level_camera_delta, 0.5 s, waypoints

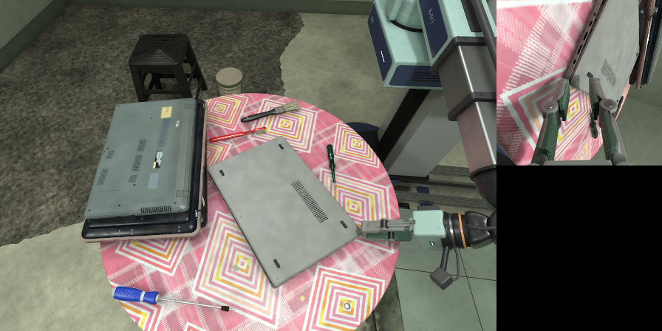R 248 581 219, -79 57 23, -55 -82 16, 24. Camera 620, -3 83 56, 100 3 0

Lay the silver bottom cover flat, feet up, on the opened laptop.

R546427487500500500540
